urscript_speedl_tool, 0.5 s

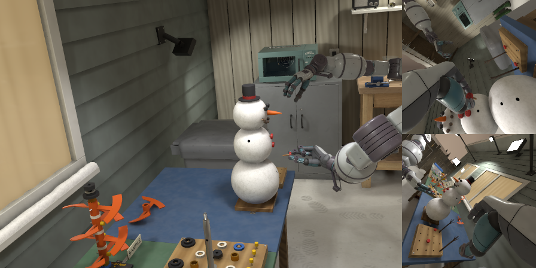R 424 558 2142, -53 83 -17, -55 -49 -67, 78, tips 21 9 153, 30 107 154, 6 107 154. L 331 711 1718, -98 -9 19, -21 24 -95, 7, tips 21 -39 153, 23 -78 155, 9 -56 79. Base. Camera 914, -3 32 95, 99 10 0

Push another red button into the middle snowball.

speedl(in_tool([0.000, 0.000, 0.000, 0.00, 0.00, 0.00]), a=5) # right
rq_move(88) # right
set_thumb([0.000, 0.000, 0.000]) # right
set_index([0.000, 0.000, 0.000]) # right
set_middle([0.000, 0.000, 0.000]) # right
speedl(in_tool([-0.028, 0.041, 0.061, 0.17, -0.27, 0.05]), a=5) # left
rq_move(255) # left
set_thumb([0.002, 0.008, 0.003]) # left
set_index([0.000, -0.009, 0.003]) # left
set_middle([0.000, 0.000, 0.000]) # left
set_base([0.000, 0.000, 0.000])
